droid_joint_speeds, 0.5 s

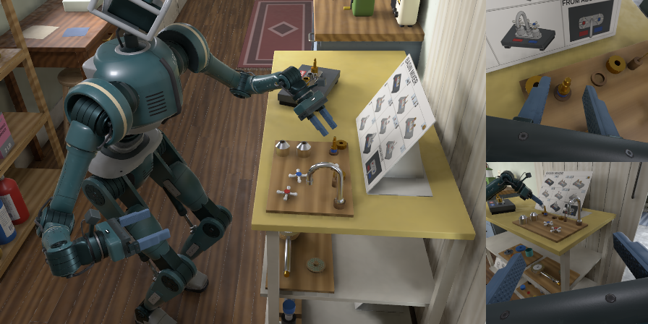R joints -14 34 51 105 124 -93 105, 333 -399 183, 52 85 -7, 84 -50 23, 110. L joints 22 41 -15 115 -142 72 15, 547 266 98, 73 -18 -66, -25 -97 -1, 42. Torso joints 338. Base. Camera 899 -1010 952, -37 71 -60, 90 44 -5

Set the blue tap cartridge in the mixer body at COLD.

[0.00, 0.00, 0.00, 0.00, 0.00, 0.00, 0.00, 0.00, 0.02, -0.10, -0.10, -0.21, -0.10, -0.16, -0.07, 0.82, 0.000, 0.000, 0.000, 0.000]
